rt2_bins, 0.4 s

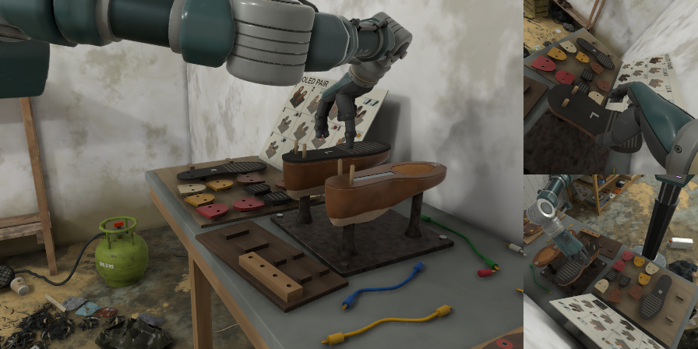R 619 -148 1006, 0 1 -100, 5 100 1, 80, tips 15 0 124, 24 94 126, 6 94 125, -10 40 66, -21 39 59. Base. Camera 51 -860 1226, 46 83 -32, 87 -49 0

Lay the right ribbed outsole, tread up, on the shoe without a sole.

0 111 194 132 128 128 128 43 128 128 128 128 128 128 128 128 128 128 128 128 128 128 128 128 128 128
